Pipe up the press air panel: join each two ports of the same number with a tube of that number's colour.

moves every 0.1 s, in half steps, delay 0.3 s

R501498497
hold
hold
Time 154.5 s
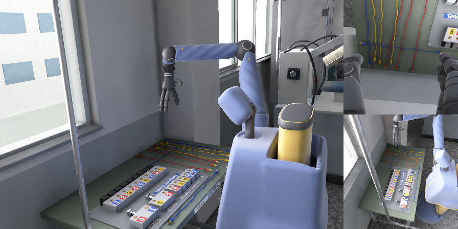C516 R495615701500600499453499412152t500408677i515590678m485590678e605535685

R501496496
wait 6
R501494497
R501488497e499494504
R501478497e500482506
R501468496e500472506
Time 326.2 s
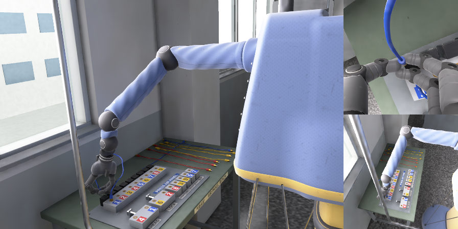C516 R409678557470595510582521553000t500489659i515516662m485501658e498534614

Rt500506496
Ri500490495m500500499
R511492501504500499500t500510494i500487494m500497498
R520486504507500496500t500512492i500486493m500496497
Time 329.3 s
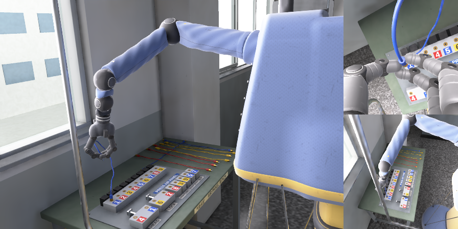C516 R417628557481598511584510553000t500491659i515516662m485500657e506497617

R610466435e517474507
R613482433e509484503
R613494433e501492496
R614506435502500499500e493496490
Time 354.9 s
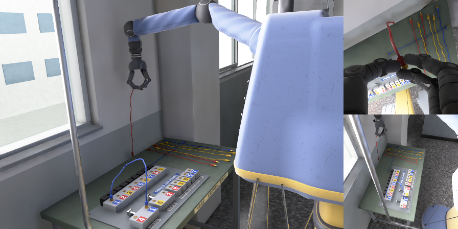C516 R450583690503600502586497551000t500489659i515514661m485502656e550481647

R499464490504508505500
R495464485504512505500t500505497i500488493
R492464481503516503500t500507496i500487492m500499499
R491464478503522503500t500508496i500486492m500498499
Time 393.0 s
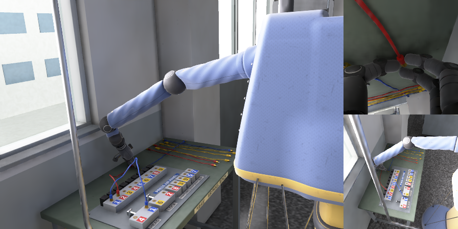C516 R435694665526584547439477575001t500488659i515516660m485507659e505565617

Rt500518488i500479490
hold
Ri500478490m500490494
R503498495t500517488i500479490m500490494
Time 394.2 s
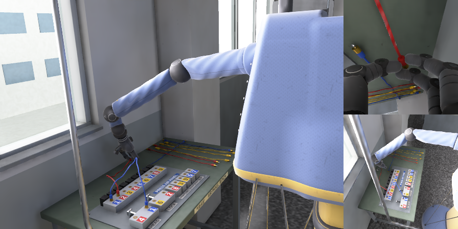C516 R432680660511590542423481561000t500490658i515516660m485501657e518547635

R466464444485432498500e520468517
R463470442486430496500e511474507
R465472442488430495500e503476503
R467476441488430495500e494478495
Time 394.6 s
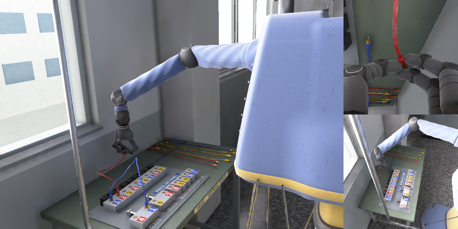C516 R425667649493596529403487519000t500490658i515515660m485501657e527534644

R467474441490430495500i500487494m500498499
R465472442491430492500
R466476439493430492500
R465474440493432492500e457480463
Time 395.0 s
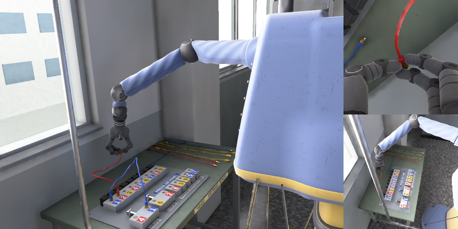C516 R418662636485598515406491468000t500490658i515515660m485501657e526527643

R466474439495432489500e447474451
R466474439497432490500
R468478439499430490500e446502448
R469480441501430489500e442506441
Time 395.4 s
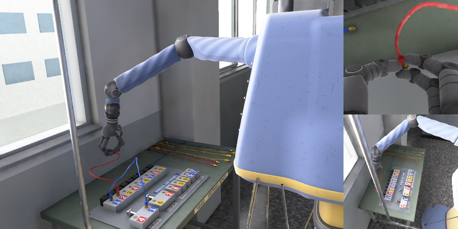C516 R410657623489599503435495424000t500490658i515515660m485501657e518521636

R471490442503432489500e439504433
R473494441503432491500e441512432
R475498441505432490500e443518430
R476504443508432491500t500507496i500487493e444522427
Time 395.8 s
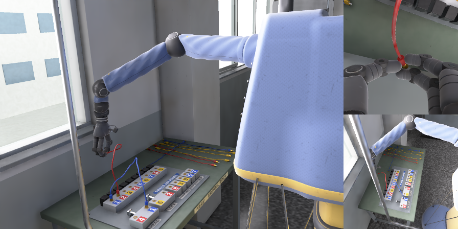C516 R403654610497600499483498401000t500490658i515515660m485501657e506519623

R478512444508432493500e449524430
R481518447508432493500e454530433
R482522449511432495500e461538441
R484526448511432496500e466532444
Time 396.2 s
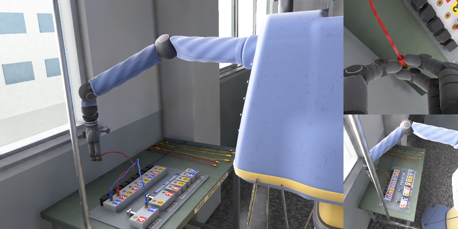C516 R398656598503600503535502406000t500490658i515515660m485501657e495522610

R485528450512430498500e473532454
R483528451512430498500e474526458
R485528450511432501500
R484528448511432503500e485520473
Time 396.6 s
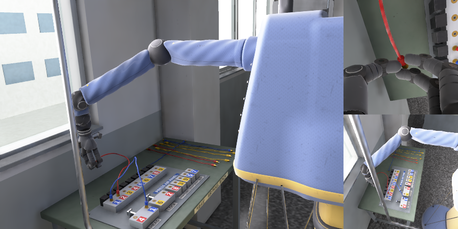C516 R394662587502599513578506438000t500490658i515515660m485501657e489527599

R486528450509432503500e490518482
R490528453509432503500
R503524455509436508500e508518519
R524524455505440509500
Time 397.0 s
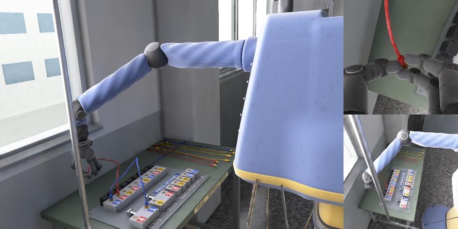C516 R390669577493598519599509487000t500490658i515515660m485501657e485529593

R541522464501448510500e538528574
R551518463497452511500
R550514472497462509500e545530576
R538508475496472508500e536526554
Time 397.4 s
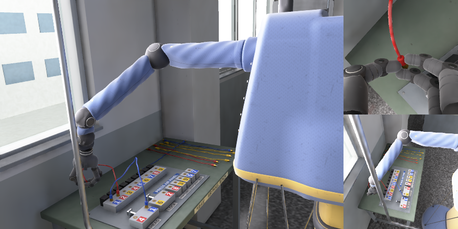C516 R393675567479596518593515533000t500490658i515515660m485501657e490531602

R521506487497486505500
R506498492t500505497i500488493m500500499
Rt500504498i500489494m500501500
hold
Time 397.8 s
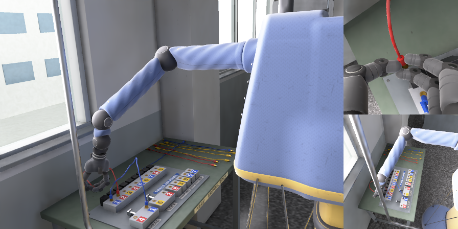C516 R401677563470595510583521553000t500490658i515515660m485501657e497534613

Rm500499500
hold
R500496500
R501496502
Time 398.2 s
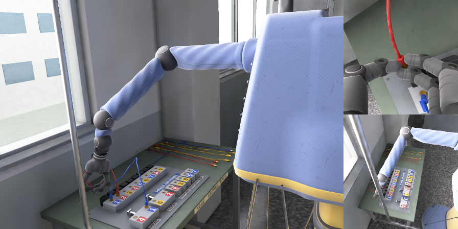C516 R401678563470595510583521552000t500489659i515515660m485502657e497534613

hold
R501498497
R501498497500498500500
hold
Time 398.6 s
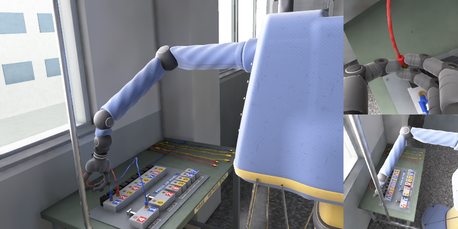C516 R401677563470595510583521552000t500489659i515515660m485502657e498534614

hold
R512514484
R521528473
R518524478
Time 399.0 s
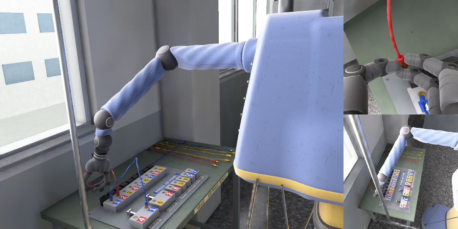C516 R401678563470595510582521553000t500489659i515515660m485502657e498534614

R513510488
R510502493
R509498495
R507498496
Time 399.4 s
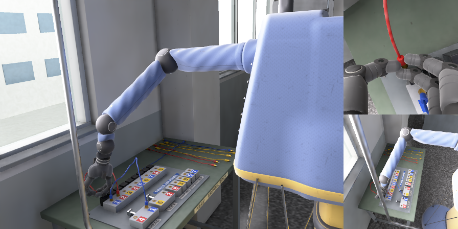C516 R405682559470595510582521553000t500489659i515515660m485502657e497537613

R508498493t500504499m500501500
R510498493t500505498i500489493m500500499
R510496493t500507497i500488493m500499499
R510492491t500504497i500491494m500501500
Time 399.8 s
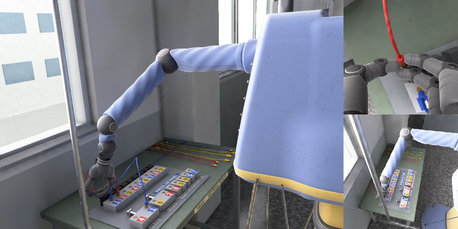C516 R406683559470595510582521553000t500488659i515515660m485502657e497538613

R510492491t500508494i500492497m500499500
R508492493t500507495i500494498m500500501
R508492493
hold
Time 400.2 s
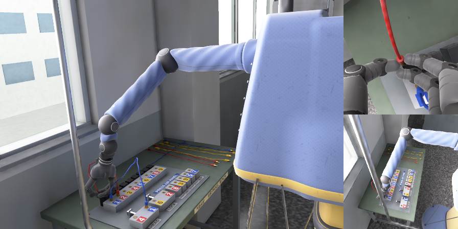C516 R408682558469595510582521553000t500487661i515515660m485502657e498537614

R503496497i500493497
hold
hold
hold
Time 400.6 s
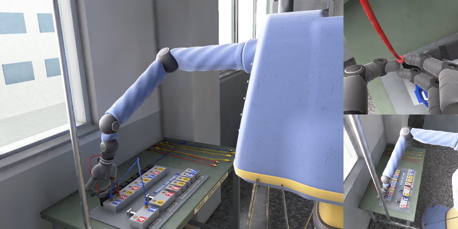C516 R409681557469595510582521553000t500487660i515515661m485502658e498536614

hold
R503498495
hold
hold
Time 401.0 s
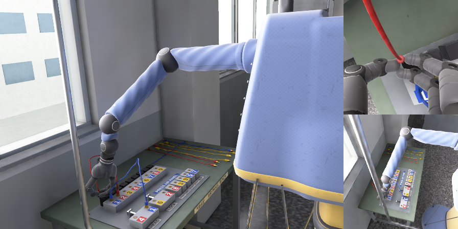C516 R409681557470595510582521553000t500487660i515515661m485502658e498536614

hold
hold
hold
hold
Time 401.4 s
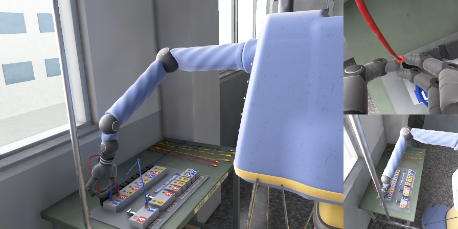C516 R409681557470595510582521553000t500487660i515515661m485502658e498537614

R501494497
R501490497
R501484497
R501480497
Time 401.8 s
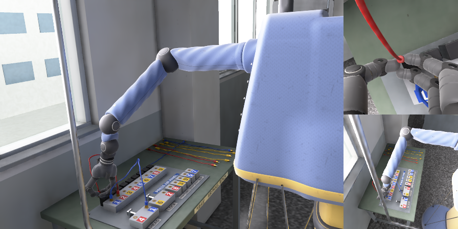C516 R409681557470595509582521553000t500487660i515515661m485502658e498536614

R501484497
hold
hold
hold
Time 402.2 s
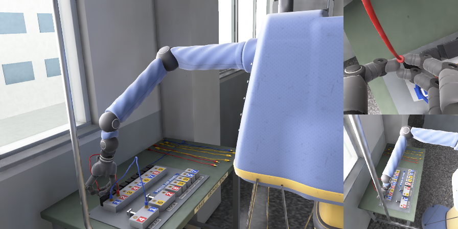C516 R409678557470595509582521553000t500488660i515515661m485502658e498535615

hold
hold
hold
R503496497502500499500
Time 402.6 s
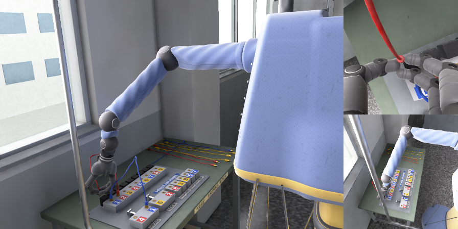C516 R409678557470595509582521553000t500488660i515515661m485502658e498534615

R511490501505500496500t500510494i500490496m500498499
R520486504507500496500t500512492i500488495m500496498
R525484505507500496500t500513491i500488494
R522486504507502496500i500487494m500496498
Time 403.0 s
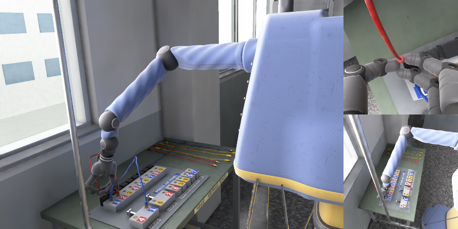C516 R410678557471595511582519553000t500488660i515515661m485502658e498534614

R513490502505502496500
hold
hold
hold
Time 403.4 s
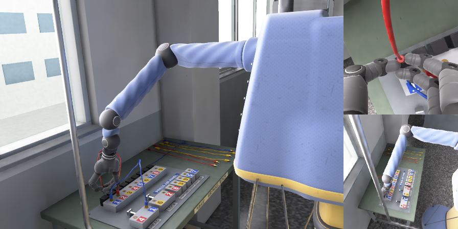C516 R415675559473595515583515554000t500488660i515516661m485500657e497531613

R501496497
hold
hold
hold
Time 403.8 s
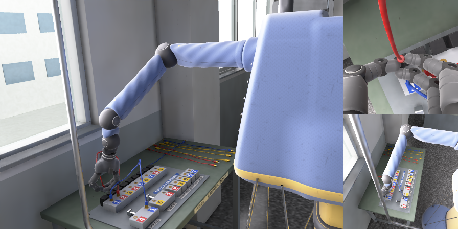C516 R415675559474595515583514554000t500488660i515516661m485500657e497531613

hold
hold
hold
hold
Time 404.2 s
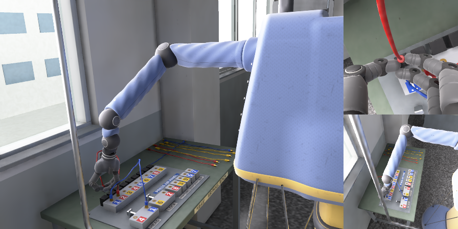C516 R415675559474595516583514554000t500488660i515516661m485500657e497531613

hold
R501476497e499482498
R501450497499500498500e503468503
R501418496496498495500t500514490i500486493m500496497e509450510
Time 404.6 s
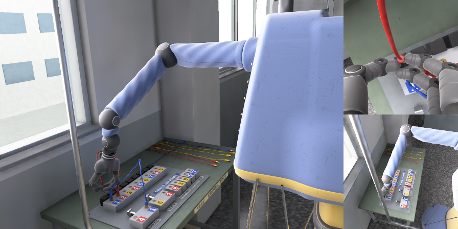C516 R415675559474595516583514554000t500488660i515516661m485500657e497531613

R501396496496500493500t500513491i500487494m500497498
R501382496498500492500t500515490i500485493m500495497
R501376496496500493500t500517488i500483492m500493496
R505372496496500493500t500519486i500481490m500491494
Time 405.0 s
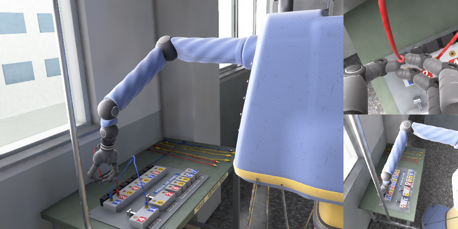C516 R415659559476596514583513553000t500488660i515516661m485500657e499519615

R516374497497498490500t500521484i500479489m500490493e526422509
R537382497497494490500t500523482i500477487m500489492e534424515
R562392497496490493500t500524481i500476486m500488491e549430531
R590418499496486495500i500475486
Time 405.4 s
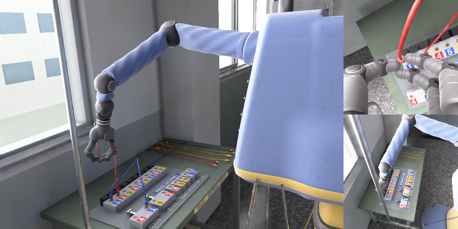C516 R416632559481598511584510554000t500489660i515516662m485500657e505501618

R613440500498482494500m500488491
R624466501501480496500
R630482500499478498500e572482555
R632490499499478498500e574486555
